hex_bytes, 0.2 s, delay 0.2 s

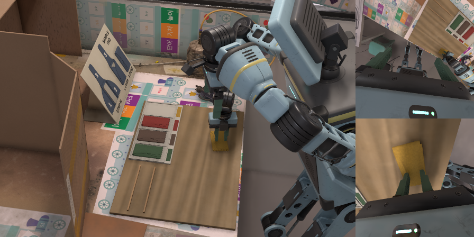R 218 1446 1562, 1 100 -1, 100 -1 7, 27. L 124 925 1155, 0 100 0, -16 0 99, 110. Base. Camera 2251, 2 65 76, 100 -3 0

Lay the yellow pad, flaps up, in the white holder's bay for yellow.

805800800800800800405800800800800800800000800800800
